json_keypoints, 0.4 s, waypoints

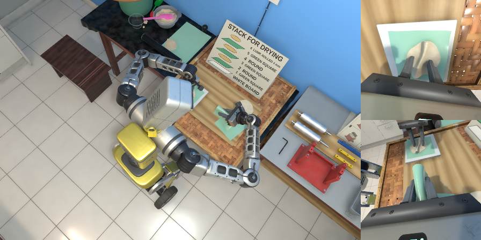R 421 -124 116, -11 80 -60, 99 13 0, 23. L 399 117 59, 0 -4 -100, -99 16 -1, 35. Base. Camera -215 -386 1471, 29 26 -92, 73 -68 4
{"right": {"points": [433.7, -219.1, 187.9, 399.8, -126.4, 116.5, 441.9, -120.8, 116.4]}, "left": {"points": [398.8, 122.7, 178.6, 371.6, 121.8, 58.5, 425.9, 112.9, 58.9]}, "base": [0.0, 0.0, 0.000]}

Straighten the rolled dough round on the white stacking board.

{"right": {"points": [433.9, -219.6, 187.2, 399.9, -126.5, 116.3, 442.0, -120.9, 116.3]}, "left": {"points": [399.4, 123.7, 169.8, 371.9, 122.6, 49.8, 426.2, 113.8, 50.0]}, "base": [-0.1, 0.0, -0.001]}
